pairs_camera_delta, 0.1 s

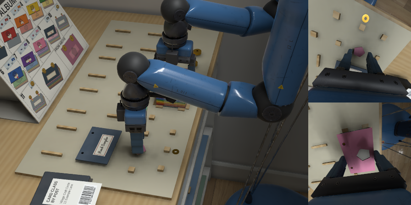R 59 -67 1477, 2 79 61, 97 13 -20, 83. L -41 99 1300, 3 79 61, -2 61 -79, 44. Base. Camera 918, -2 -79 -61

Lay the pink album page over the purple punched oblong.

R: position x=+0 y=+6 z=+5 rotation rx=-0.1 ry=+0.1 rz=+0.1 grip=-10 | L: position x=+0 y=+6 z=+5 rotation rx=+0.0 ry=+0.4 rz=+0.3 | base forward=+0 left=+0 turn_left=+0.0
